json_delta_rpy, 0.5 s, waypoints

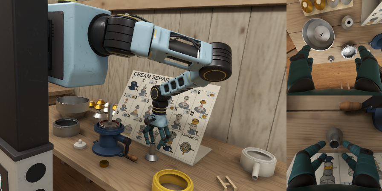R 371 -183 69, 0 0 -100, 0 100 0, 40, tips 19 -29 131, 19 28 131, -19 28 131, -19 -28 131. L 382 384 302, 0 0 -100, -15 -99 0, 112, tips 19 66 131, 19 -66 131, -19 -66 131, -19 66 131. Base. Camera -368 -657 473, 77 59 -22, 62 -78 9

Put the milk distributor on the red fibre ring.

{"right": {"position": {"x": 0.1, "y": 0.1, "z": -6.5}, "rotation": {"roll": 0.0, "pitch": -0.1, "yaw": 0.6}, "grip": 0.29, "thumb": {"thumb_x": 0.0, "thumb_y": 7.0, "thumb_z": 0.0}, "index": {"index_x": 0.0, "index_y": -6.0, "index_z": 0.0}, "middle": {"middle_x": 0.0, "middle_y": -6.0, "middle_z": 0.0}, "ring": {"ring_x": 0.0, "ring_y": 5.0, "ring_z": 0.0}}, "left": {"position": {"x": -0.3, "y": 0.0, "z": 0.2}}, "base": {"forward": 0.0, "left": 0.1, "turn_left": 0.0}}
